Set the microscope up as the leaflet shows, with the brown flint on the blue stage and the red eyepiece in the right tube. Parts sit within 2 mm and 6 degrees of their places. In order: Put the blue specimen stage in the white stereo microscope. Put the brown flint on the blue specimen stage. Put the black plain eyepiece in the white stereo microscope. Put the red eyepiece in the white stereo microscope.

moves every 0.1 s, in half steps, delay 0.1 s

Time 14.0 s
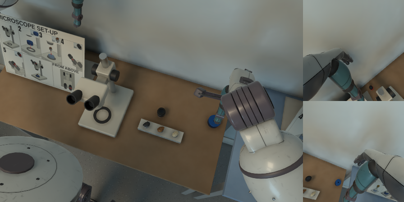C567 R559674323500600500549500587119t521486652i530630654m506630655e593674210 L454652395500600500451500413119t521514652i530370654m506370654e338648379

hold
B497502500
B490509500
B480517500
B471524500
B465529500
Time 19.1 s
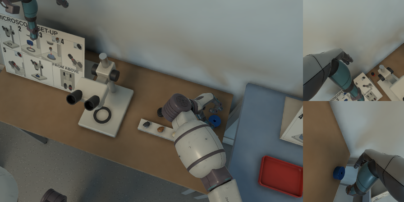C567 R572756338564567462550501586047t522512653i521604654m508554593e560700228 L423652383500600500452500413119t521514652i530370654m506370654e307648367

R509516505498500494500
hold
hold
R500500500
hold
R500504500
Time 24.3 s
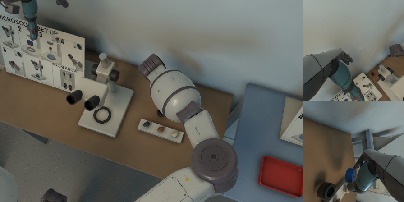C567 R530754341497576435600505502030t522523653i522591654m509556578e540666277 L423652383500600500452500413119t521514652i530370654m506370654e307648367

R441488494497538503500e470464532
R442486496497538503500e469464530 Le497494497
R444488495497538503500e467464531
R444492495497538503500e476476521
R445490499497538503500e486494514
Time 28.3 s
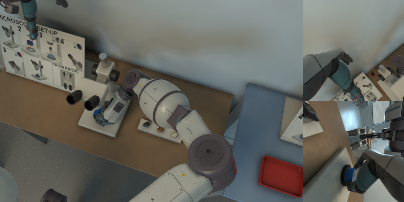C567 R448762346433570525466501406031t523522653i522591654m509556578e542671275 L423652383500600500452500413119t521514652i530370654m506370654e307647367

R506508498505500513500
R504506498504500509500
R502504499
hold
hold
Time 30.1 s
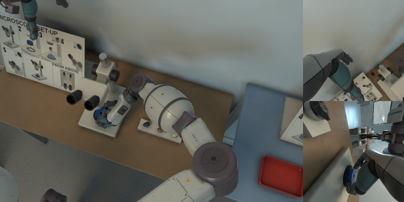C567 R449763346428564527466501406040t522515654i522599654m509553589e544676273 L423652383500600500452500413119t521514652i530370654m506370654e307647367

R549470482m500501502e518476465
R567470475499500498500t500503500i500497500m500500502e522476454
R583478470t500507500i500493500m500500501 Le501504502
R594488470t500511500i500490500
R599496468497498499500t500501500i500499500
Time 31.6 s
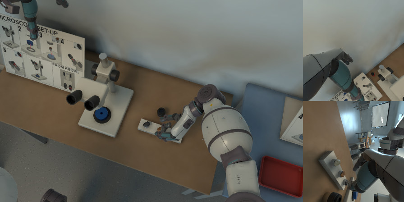C567 R514756327430566526466500406025t522526653i522589654m508554593e558671240 L423652383500600500452500413119t521514652i530370654m506370654e307647367

R505502502499500498500
R500500500
hold
R500502500
R498512501
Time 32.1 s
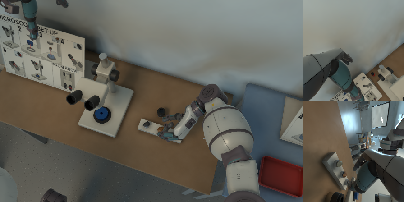C567 R515757327430567525466500406027t522525653i522590655m508554593e558671241 L423652383500600500452500413119t521514652i530370654m506370654e307647367

R496524500
R497534499
R500536500
R500532500
R500526500t500501500i500499500e498508512
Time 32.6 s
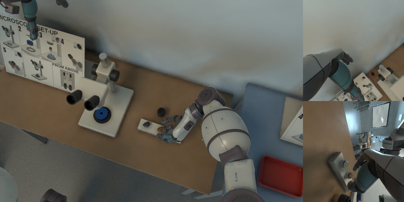C567 R514765327430567525466500406027t522525653i522590655m508554593e558676242 L423652383500600500452500413119t521514652i530370654m506370654e307647367

R500516500m500500499
R500506500t500505500i500495500m500500498
Rt500502500i500498500m500500499
Rt500503500i500497500
Rt500499500i500499500m500500501
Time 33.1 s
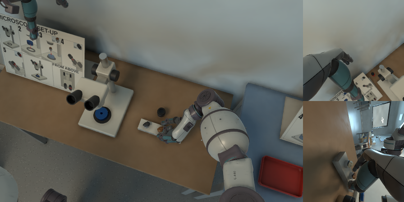C567 R514767327430567525466500406022t522528653i522587655m508554592e558676243 L423652383500600500452500413119t521514652i530370654m506370654e307648367

Rt499503500i500496500
Rt500506500i501493500
Rt500510500i501490500
Rt500509500i500496500
Rt500503500i501496500
Rt500500499
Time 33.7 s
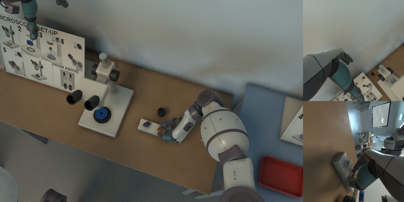C567 R514767327430567525466500406010t521536653i523580655m509554593e558676243 L423652383500600500452500413119t521514652i530370654m506370654e307648367

Rt500503498i501492498m500500497
R500502500t501508498i501489497m500499496
Rt501506499i501494498
Rt501507499i501494499m500500496
R500498500i501493498m500500496
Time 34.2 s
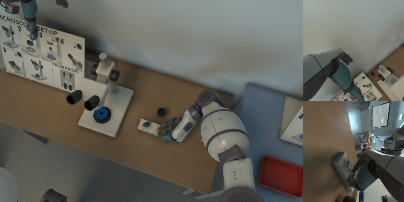C567 R514767327430567525466500406009t521536653i524577655m509553589e558676243 L423652383500600500452500413119t521514652i530370654m506370654e307648367

R500492500t501508498m500500496
R500484500i501492498m500500496
R500474500m500500496
R500466500t501508498m500500496
R500456500i501491497m500501497
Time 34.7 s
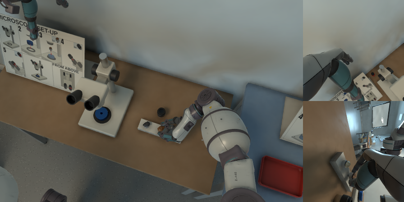C567 R514763327430567525466500406009t522536653i523578655m509554582e558674241 L423652383500600500452500413119t521514652i530370654m506370654e307648367

R500452500m500501498e500474494
R498468501t501509498m500502498e498478496
Re499494503
hold
R503500501
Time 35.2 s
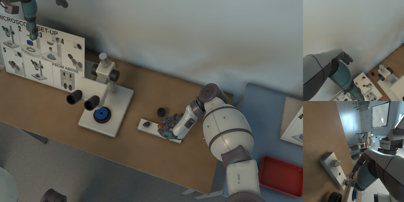C567 R514755327430567526466500406010t522536653i524577654m509556579e558670240 L423652383500600500452500413119t521514652i530370654m506370654e307648367

hold
hold
R488492503
R474484506
R451478513
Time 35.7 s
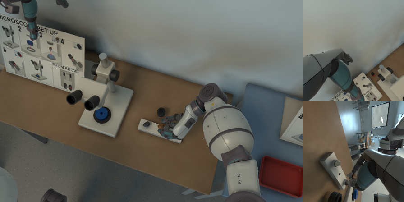C567 R513754328430567525466500406010t522536653i524577654m509556579e558669241 L423652383500600500452500413119t521514652i530370654m506370654e307648367

R430478520
R415482524502500499500e491488530
R405490528e488484533
R401494527503500501500e485490543
R401496527503500501500e484492541
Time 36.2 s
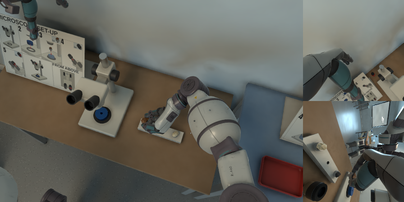C567 R494750333431567526466501406010t522536653i524577654m509556579e556667246 L423652383500600500452500413119t521514652i530370654m506370654e307648367

R402498525503500501500e483496544
R402498525503500501500e481496544
R401504523e480502547
R404510524502500499500e476504553
R414516522e475504551
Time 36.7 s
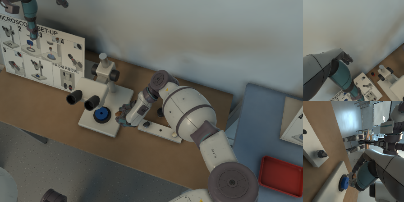C567 R465750340431567526466502406010t522536653i524577654m509556579e549666262 L423652383500600500452500413119t521514652i530370654m506370654e307648367

R429514522
R448512517503502501500
R466508512
R483502507
R494500502500500500500
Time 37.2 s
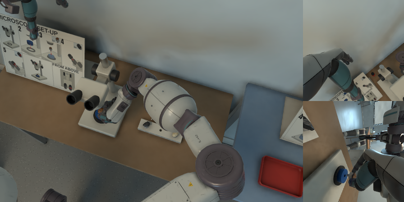C567 R450753345431567527466503406010t522536653i524577654m509556579e545667270 L423652383500600500452500413119t521514652i530370654m506370654e307648367

R500500500
hold
R500502500
R498508501499500503500
R499516503498500505500
